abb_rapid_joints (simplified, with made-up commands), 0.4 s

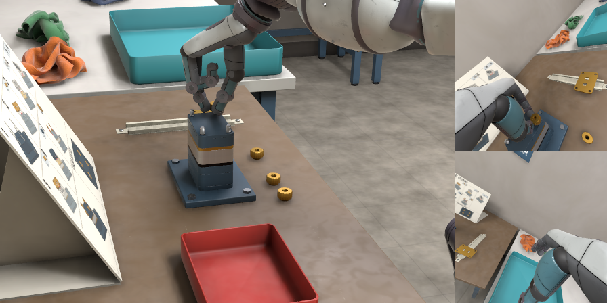R joints 29 106 -4 127 85 -58 42, 547 -428 444, 0 0 -100, 100 0 0, 119, tips 21 -14 152, 30 130 154, 6 130 155. L joints 77 49 -75 110 47 -59 41, 697 123 135, 0 0 -100, -91 42 0, 0, tips 13 -47 150, 24 -73 154, 9 -56 79. Torso joints 524. Camera 838 1342 585, -12 -91 -40, -99 13 1
T_ROB_R: MoveAbsJ [29.2,106.2,-3.8,127.0,84.6,-58.1,41.7], v10, fine, tool0;
T_ROB_R: g_MoveTo 119.0;
T_ROB_R: Set_thumb [21.3,-13.5,151.9];
T_ROB_R: Set_index [30.0,129.6,153.6];
T_ROB_R: Set_middle [5.7,130.2,154.5];
T_ROB_L: MoveAbsJ [77.2,48.9,-75.2,109.8,46.8,-59.3,40.6], v10, fine, tool0;
T_ROB_L: g_MoveTo 0.0;
T_ROB_L: Set_thumb [13.1,-47.3,150.3];
T_ROB_L: Set_index [24.1,-73.0,153.9];
T_ROB_L: Set_middle [8.9,-56.0,78.6];
Set_torso [524.0];

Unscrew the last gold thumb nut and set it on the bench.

T_ROB_R: MoveAbsJ [30.3,106.0,-4.9,127.0,84.7,-58.1,41.3], v20, fine, tool0;
T_ROB_L: MoveAbsJ [73.5,40.5,-72.0,112.6,28.5,-90.7,82.7], v100, fine, tool0;
T_ROB_L: Set_thumb [22.2,-57.7,148.1];
T_ROB_L: Set_index [26.2,-58.3,149.0];
T_ROB_L: Set_middle [8.9,-56.4,78.7];
